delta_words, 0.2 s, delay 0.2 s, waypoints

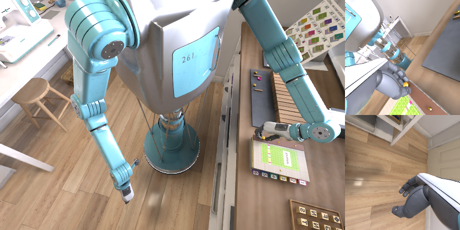R -240 845 122, -49 84 24, 40 46 -79, 40, tips 15 19 125, 21 74 125, 4 75 126. L 409 653 308, 0 100 0, 84 0 -54, 12, tips 16 -31 124, 24 -59 126, 6 -59 125. Base. Camera 1464, 0 84 55, 100 0 0

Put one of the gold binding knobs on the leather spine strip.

R right 0 tipaway 0 open 1t500499500i500500501m500499500 L down 1 ccw 48 open 3t500501500i500498500m500498500 B500500500
